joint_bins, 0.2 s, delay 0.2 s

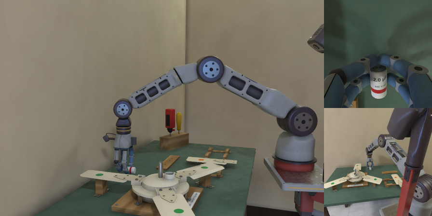R joints -10 56 65 -1 59 107, 1005 117 843, 0 -1 -100, -13 -99 1, 0, tips 18 -7 146, 18 8 146, -18 19 149, -18 -18 149. Torso joints 365. Base. Camera 702 1385 1264, 11 -99 -13, -99 -11 0

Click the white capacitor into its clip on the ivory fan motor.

125 117 124 121 142 117 0 128 128 128 128 128 128 128 128 128 128 128 128 128 128 128 128
